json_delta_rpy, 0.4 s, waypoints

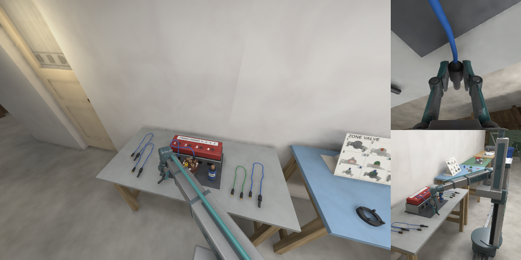R 490 530 59, -15 9 -98, -48 -88 0, 22. Base. Camera 38 192 901, 76 19 -63, 25 -97 0

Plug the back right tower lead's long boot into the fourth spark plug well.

{"arm": {"position": {"x": 5.0, "y": -115.5, "z": 108.0}, "rotation": {"roll": -12.5, "pitch": -21.8, "yaw": 7.9}, "grip": 0.00}, "base": {"forward": 0.0, "left": 0.1, "turn_left": 0.0}}
